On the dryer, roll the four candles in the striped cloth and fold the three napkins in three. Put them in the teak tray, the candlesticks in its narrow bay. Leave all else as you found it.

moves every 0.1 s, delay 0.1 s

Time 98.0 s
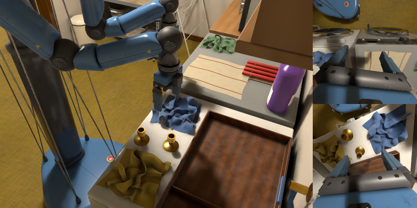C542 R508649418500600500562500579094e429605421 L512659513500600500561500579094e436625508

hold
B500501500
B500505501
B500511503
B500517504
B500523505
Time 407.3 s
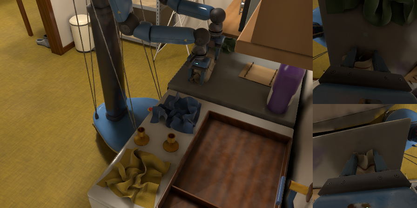C542 R546690500501600500411501546049e469626520 L573690553500600500589500454046e514626606

hold
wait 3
L500501501500500501503
hold
L500501500501500500500
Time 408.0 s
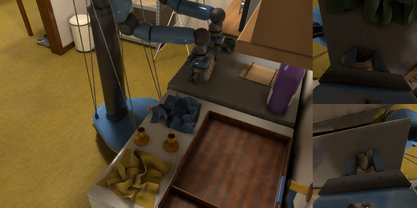C542 R546690500501600500411501546046e469626520 L573690553500600500589500453046e513626606

hold
hold
L500501500500500500497
hold
L500501500500500500509
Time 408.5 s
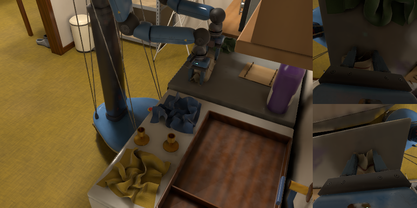C542 R546690500501600500411501546046e469626520 L573690553500600500588500453049e513626606

hold
hold
hold
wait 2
L501498502500500501540
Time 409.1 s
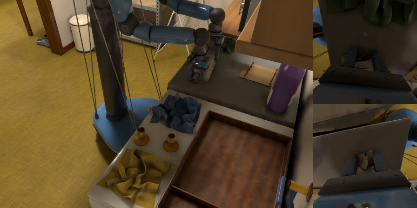C542 R546690500501600500411501546046e469626520 L573690553500600500588499453048e513626607

L502494503500500501540
L502490502500500500532
L501486501
L500483501
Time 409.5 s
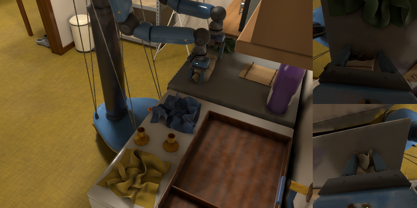C542 R546690500501600500411501546046e469626520 L573687554500600500588500453088e513626607

L499481501
R500501500500500500503 L499482500
L499484500
L499487500500500499500
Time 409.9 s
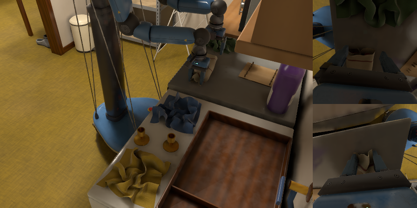C542 R546690500501600500411501546046e469626520 L573680555500600500588500453094e513626607

L498491499499500498500
R499501500500500500497 L495494496498500496500
L493496493498499495500
L490496490497499494500
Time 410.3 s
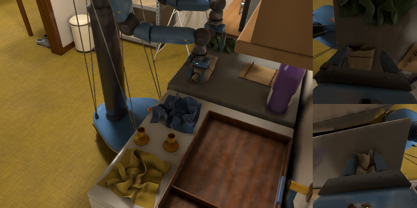C542 R546690500501600500411500546049e469626520 L572675554503600498588496453094e511626608

R500501500500500501496 L489496487497500494500
R500501500500500501509 L488498487497501495500
L489499487498500496500
L491500491498500497500
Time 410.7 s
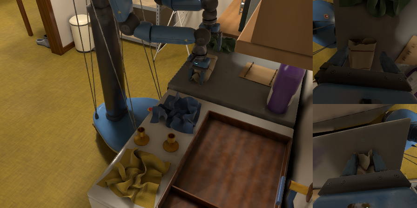C542 R546690500500600500411500546045e469626520 L567674549512599494588486454094e507627610

L495500493
L498500497
L499500499500500500500
L500500500
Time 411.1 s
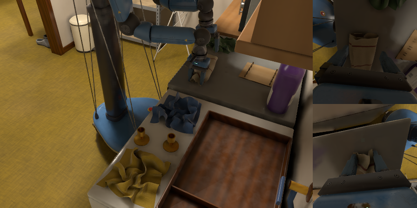C542 R546690500500600500411500546048e469626520 L565674546515599492587483454094e505628611

hold
hold
hold
R499501500500500500492
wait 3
R500501500500500500492
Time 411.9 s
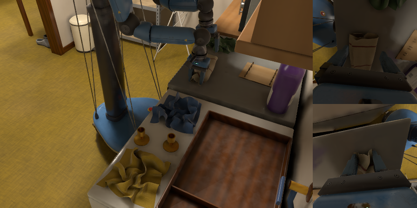C542 R546690500500600500411500546041e469626520 L565674546515599492587483454094e505628611

R500501500500500500492
R500501500500500500492
R500501500500500500492
R500501500500500500492
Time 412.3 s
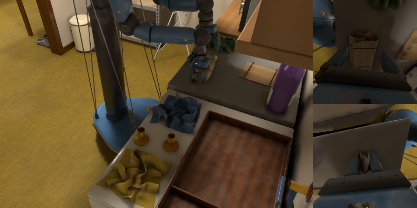C542 R546690500500600500411500546025e469626520 L565674546515599492587483454094e505628611

R500501500500500500492
R500501500500500500492
R499501500500500500492
hold
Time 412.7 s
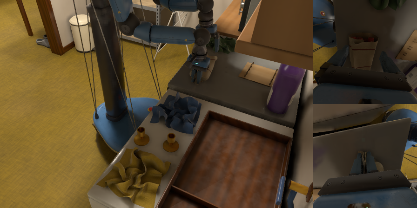C542 R547689500501600500411500546012e469626520 L565674546515599492587483454094e505628611

R499501500500500500496
hold
R500501500500500500497
hold
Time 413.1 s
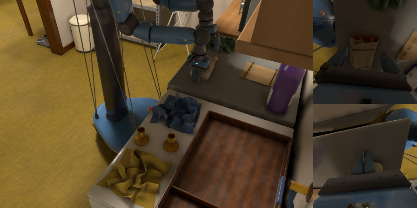C542 R546689500501600500411501546007e469626520 L565674546515599492587483454094e505628611

hold
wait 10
L498501498499499498500
L495503496498499497500
L493505495498498497500
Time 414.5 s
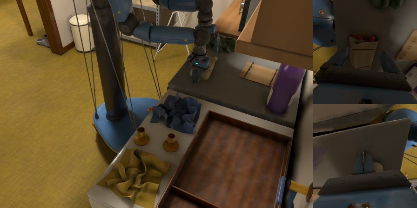C542 R547689500501600500411501546007e469626520 L564674545517598491587481455094e505628611

L492507495497497496500
L494509495497497495500
L496510496497498496500
L497512497498499497500
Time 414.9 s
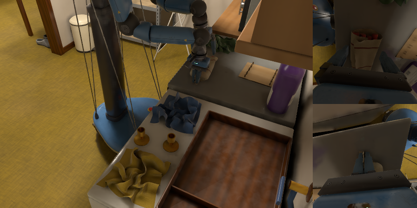C542 R546689500501600500411501546007e469626520 L561677543523597488588474459094e502628614

L499513498
L499512499
L500511499499500499500
L500509500
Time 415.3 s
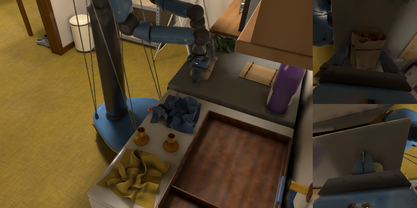C542 R547689500501600500411501546007e469626520 L560683542525596487587472460094e500628616

L500505500
L500502500
hold
hold
L502500499
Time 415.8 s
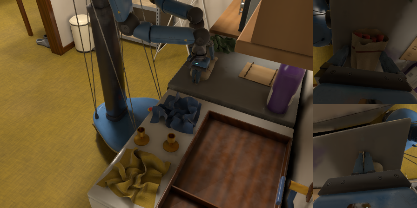C542 R546689500501600500411501546007e469626520 L560685542526596486587471460094e500628616

L504500498
L506500497501500501500
L507500496
L507500496
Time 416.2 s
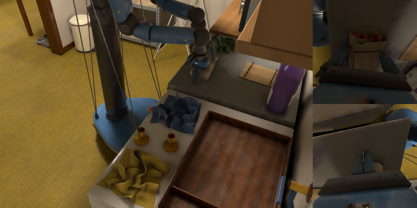C542 R546689500501600500411501546007e469626520 L562685541525596487587472460094e501628615

L505500497500500501500
L503501498502500504500
L502502499504500506500
L502502499504500508500
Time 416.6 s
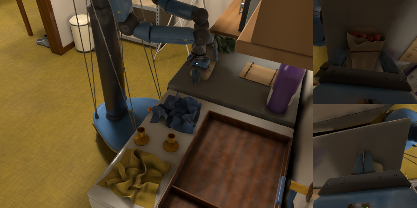C542 R546689500501600500411501546007e469626520 L564685540521597489588476460094e504628612

L501503499504500508500
L501504500504500508500
L501505500504500508500
L500505500504500507500
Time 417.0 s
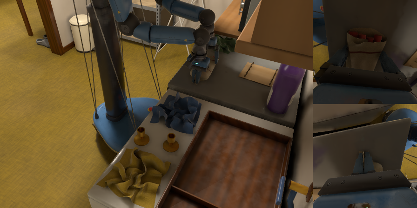C542 R546689500501600500411501546007e469626520 L565687540509599495590490459094e509626606

L500505500503500506500
L500504500502500505500
L500502500502500503500
hold
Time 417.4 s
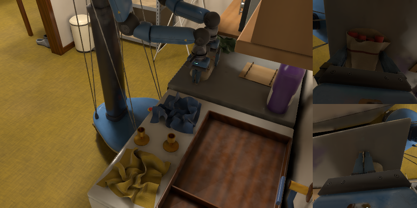C542 R546689500501600500411501546007e469626520 L565689540501600500591499458094e513625602

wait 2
L500501500500500500497
L500501500500500501496
L500500500500500500508
L500499500500500500500
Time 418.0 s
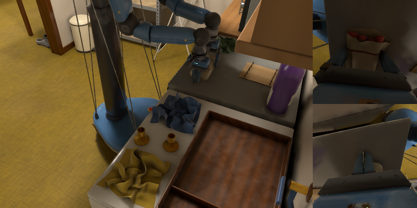C542 R546689500501600500411501546007e469626520 L565689540500600500591500458094e514625601

hold
L501500500500500500497
hold
hold
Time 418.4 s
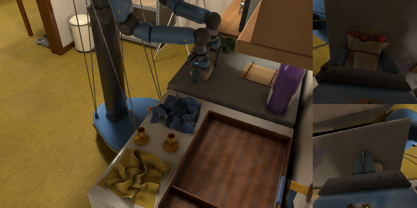C542 R546689500501600500411501546007e469626520 L565689540500600500591500458092e514625601

hold
L500500499500500500497
hold
L500500500500500500497
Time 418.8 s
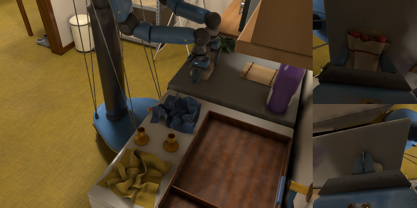C542 R546689500501600500411501546007e469626520 L565689540500600500591500458086e514625601

hold
hold
hold
hold
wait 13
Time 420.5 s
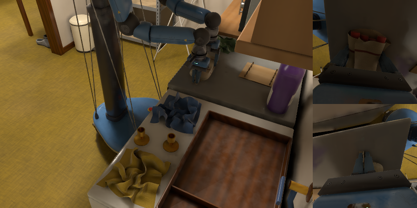C542 R546689500501600500411501546007e469626520 L565689540500600500591500459085e514625601

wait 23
L500500500500500500495
hold
hold
hold
hold
hold
hold
hold
hold
hold
hold
hold
hold
hold
hold
hold
hold
hold
hold
R500500500 L500498500
R500499500
R500498500 L500497500
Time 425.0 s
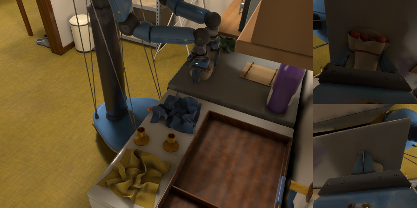C542 R546689500501600500411501546007e469626520 L565689540500600500591500459085e514625601

R499497501 L500497500
R499497501 L500497500
R500497500 L500498500
R501497500 L500498500
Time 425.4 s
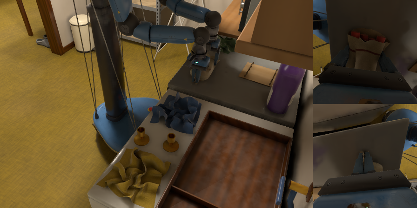C542 R546688500501600500411501546007e468626520 L565688540500600500591500459084e514625601

R501497500 L500498500
R500497500 L500498500500500500506
R500497500 L499499500
R500497500 L499499500500500500506
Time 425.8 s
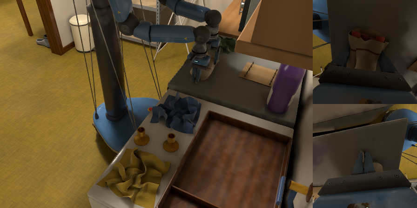C542 R546687500501600500411501546007e469626520 L565686540500600500591500459082e514625601

R500497500 L500498500
R500497501 L500498500500500500506
R500497501 L500497500
R500497500 L500497500500500500496
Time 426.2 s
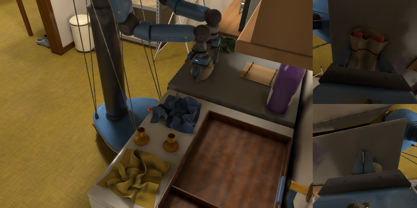C542 R546686500501600500411501546007e469626520 L565686540500600500591500459075e513625601

R500497500 L500497500
R500497500 L500497500500500500496
R500497500 L500497500
R499497500 L500497500500500500496
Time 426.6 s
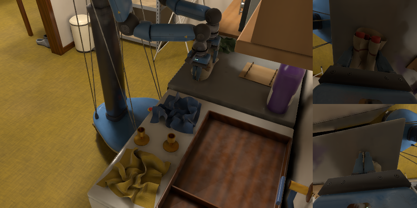C542 R547685500501600500411501546007e469626520 L565685540500600500591500458067e513625601

R499497500 L500497500
R500497501 L500497500500500500496
R500497501 L500497500
R500496500 L500497500500500500496
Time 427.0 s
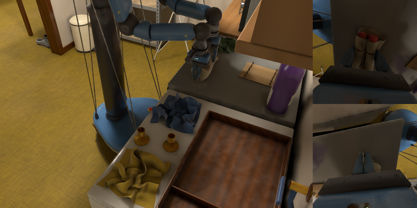C542 R546684500501600500411501546007e468626520 L565683540500600500591500458059e514625601

R500497500
R500498500 L500499500500500500496
hold
L499499500500500500496
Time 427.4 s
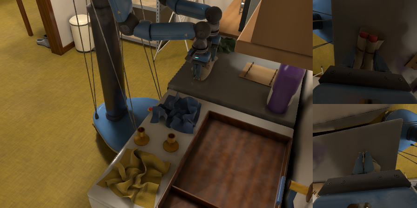C542 R546682501501600500411501546007e468626520 L565682540500600500591500458051e514625601

hold
L500500500500500500496
hold
L500500500500500500496
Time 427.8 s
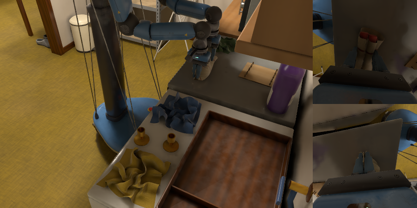C542 R546682501501600500411501546007e468626520 L565682540500600500591500458045e514625601

hold
hold
hold
R500499500 L500499500500500500505
R500497500 L500497500
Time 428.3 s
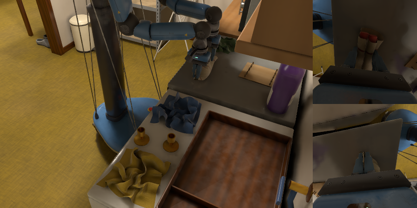C542 R546682501501600500411501546007e468626520 L565682540500600500591500458045e514625601

R500495500 L500496500
R500495500 L500495500
R500494500 L500494500
R500493500 L500493500
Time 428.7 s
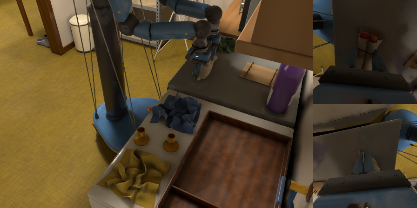C542 R546681500501600500411500546007e469626520 L565681540500600501591500458045e514625601

R500494500 L500493500
R499494501 L500494500
R499494501 L500493500
R500494500 L500493500
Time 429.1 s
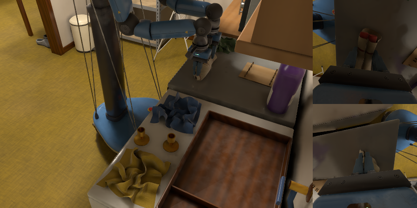C542 R546678501501600500411501546007e469626520 L565679540500600501591500458045e514625601

R500493500 L499493500
R500493500 L499494500
R500495500 L500495500500500500496
R500496500 L500496500
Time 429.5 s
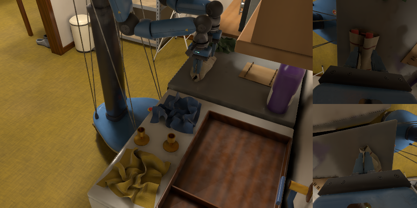C542 R546675501501600500411501546007e469626520 L565676540500600500591500458040e514625601

R500497500
L500500500500500500496
L500500500500500500496
L500499500500500500496
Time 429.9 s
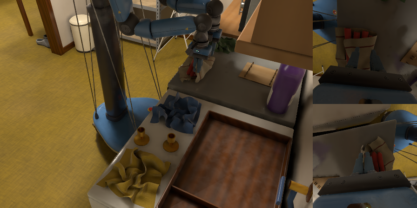C542 R546674501501600500411501546007e469626520 L565675540500600500591500458034e514625601

L500499500500500500496
L500500500500500500496
L500500500500500500496
L500500500500500500496
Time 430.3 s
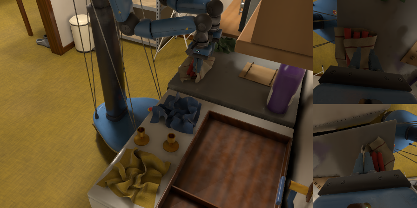C542 R546674501501600500411501546007e469626520 L565675540500600500591500458026e514624601

L499500500500500500496
L499499500500500500496
L500499500500500500496
L500500500500500500496
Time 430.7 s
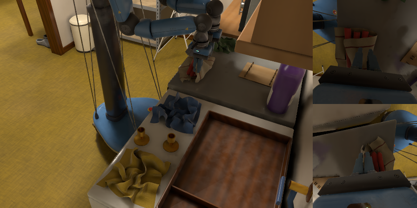C542 R546674501501600500411501546007e469626520 L565675540500600500591500458018e514624601

L500500501500500500496
L500500501500500500496
L500500500500500500497
L500500500500500500497
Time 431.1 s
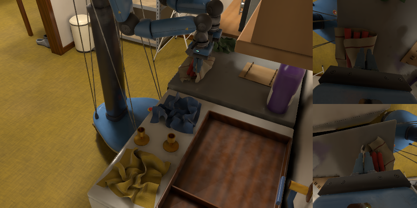C542 R546674501501600500411501546007e469626520 L565675540500600500591500458009e514624601

hold
L499499500500500500497
L496499500
L493500499500499500500
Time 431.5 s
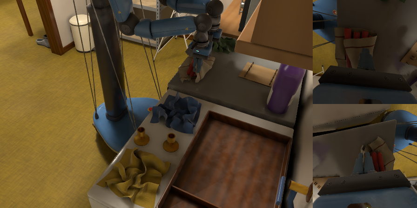C542 R546674501501600500411501546007e469626520 L565675540500600500591500459000e514624601

L488500499
L483499500500498500500
L481499500
L480499499500498500500
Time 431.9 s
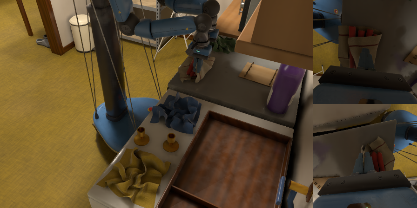C542 R547674501501600500411501546007e469626520 L560675540500600500592500460000e511625602

L479500500500498500500
L480500500500498500500
L480502501
L479503502
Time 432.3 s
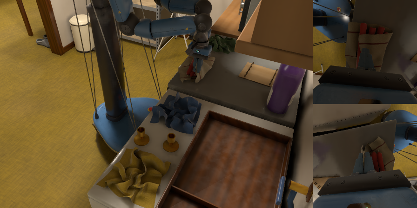C542 R546674501501600500411501546007e469626520 L551675540500600501593500463000e507627605

L479506502
L481509502
L487513501
L494515500
